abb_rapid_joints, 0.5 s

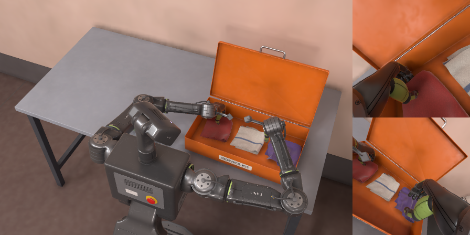R joints 113 87 -93 121 80 -74 37, 426 -375 204, 4 2 -100, 100 -2 4, 30, tips 15 24 124, 21 69 125, 4 69 125, -13 70 121, -28 72 109. L joints 81 -2 -93 69 39 -70 80, 593 -111 33, 13 -4 -99, -99 4 -13, 30, tips 15 -24 124, 21 -69 126, 4 -69 126, -12 -70 122, -27 -72 109. Torso joints 335. Base. Camera -748 -467 1562, 61 27 -74, 39 -92 -2
T_ROB_R: MoveAbsJ [113.4,87.1,-92.6,120.7,79.8,-74.5,36.6], vmax, fine, tool0;
T_ROB_R: g_MoveTo 29.7;
T_ROB_R: Set_thumb [15.3,24.4,124.3];
T_ROB_R: Set_index [20.7,69.5,125.0];
T_ROB_R: Set_middle [3.9,68.9,125.2];
T_ROB_R: Set_ring [-12.6,69.9,121.5];
T_ROB_R: Set_little [-27.9,71.8,109.0];
T_ROB_L: MoveAbsJ [81.3,-1.7,-93.1,69.3,39.2,-69.6,80.3], vmax, fine, tool0;
T_ROB_L: g_MoveTo 30.3;
T_ROB_L: Set_thumb [15.0,-23.9,124.4];
T_ROB_L: Set_index [21.1,-69.2,125.6];
T_ROB_L: Set_middle [4.0,-69.3,125.6];
T_ROB_L: Set_ring [-12.4,-69.6,121.8];
T_ROB_L: Set_little [-27.3,-72.1,109.0];
Set_torso [335.4];
Set_base [0.0,0.0,0.0];

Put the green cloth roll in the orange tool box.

T_ROB_R: g_MoveTo 30.1;
T_ROB_R: Set_thumb [15.3,24.5,124.3];
T_ROB_R: Set_index [20.6,69.5,124.8];
T_ROB_R: Set_middle [3.9,68.9,125.3];
T_ROB_R: Set_ring [-12.2,69.4,121.2];
T_ROB_L: MoveAbsJ [83.1,-2.0,-91.4,68.8,41.4,-71.0,78.0], vmax, fine, tool0;
T_ROB_L: g_MoveTo 30.1;
T_ROB_L: Set_thumb [14.9,-24.0,124.4];
T_ROB_L: Set_index [20.9,-70.0,125.4];
T_ROB_L: Set_middle [4.2,-69.1,125.8];
T_ROB_L: Set_ring [-12.3,-69.7,121.8];
T_ROB_L: Set_little [-27.2,-72.2,109.0];
Set_base [0.0,-0.2,0.0];
